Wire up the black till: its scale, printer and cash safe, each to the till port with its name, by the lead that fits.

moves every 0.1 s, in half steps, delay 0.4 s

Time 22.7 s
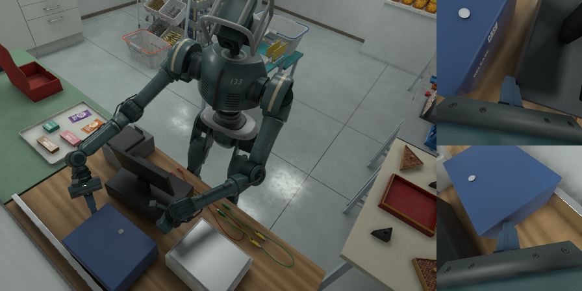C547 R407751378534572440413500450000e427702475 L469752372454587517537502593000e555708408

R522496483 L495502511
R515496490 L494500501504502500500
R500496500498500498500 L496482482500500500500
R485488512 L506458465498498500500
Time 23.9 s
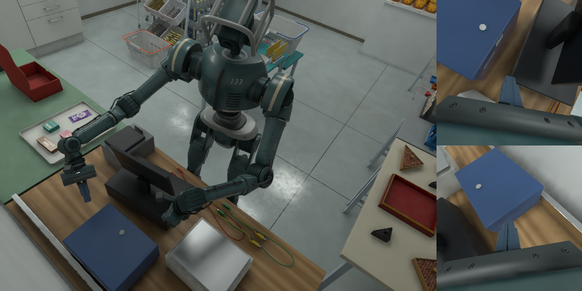C547 R402735384531573439411500454000e422701481 L477734371452587512528502596000e561706404

R450466585512538503500 L542500598504464503500
R458472570512530503500 L532502581502468504500
R472482548508520501500 L519502554502478502500
R485490526504510500500 L510502529502488502500
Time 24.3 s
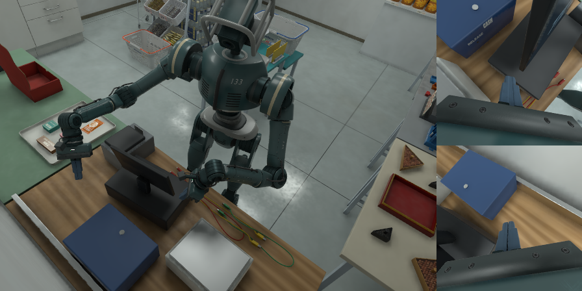C547 R390724402511580441401501483000e415702497 L490731392449586499501502600000e579719413

R493496509502504500500 L503502512
hold
L500500500
hold
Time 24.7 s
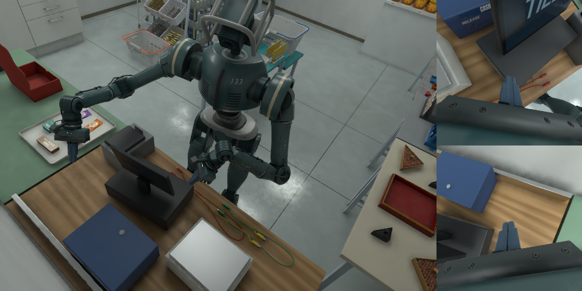C547 R383719415499584446400500503000e410699509 L496731407448585489480500598000e587726424

hold
hold
R500500500
R500500502 L498500502
hold
L498500500
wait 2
